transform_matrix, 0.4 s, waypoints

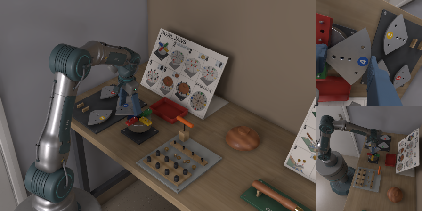R 548 -182 101, 13 15 -98, 66 73 20, 84. Base. Camera -977 -443 1202, 81 6 -59, 6 -100 -1
matrix: -0.741 0.658 0.133 0.548 0.672 0.725 0.151 -0.182 0.003 0.201 -0.980 0.101; gripper: 0.084
base: 0.000 0.000 0.000

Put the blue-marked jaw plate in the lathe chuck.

matrix: -0.740 0.659 0.135 0.548 0.672 0.724 0.153 -0.182 0.003 0.204 -0.979 0.098; gripper: 0.073
